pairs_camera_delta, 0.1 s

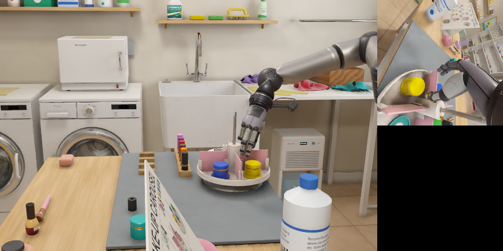R 166 62 1154, -18 93 33, -41 23 -88, 57, tips 13 5 105, 20 74 105, 5 75 105, -8 34 55. Base. Camera 486, 1 -97 -26

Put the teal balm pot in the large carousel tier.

position x=-43 y=+5 z=-41 rotation rx=-1.7 ry=+5.1 rz=-1.8 grip=+1 thumb thumb_x=+0 thumb_y=+0 thumb_z=+0 index index_x=+0 index_y=+0 index_z=+0 middle middle_x=+0 middle_y=+0 middle_z=+0 ring ring_x=+0 ring_y=+0 ring_z=+0 | base forward=+0 left=+0 turn_left=+0.0
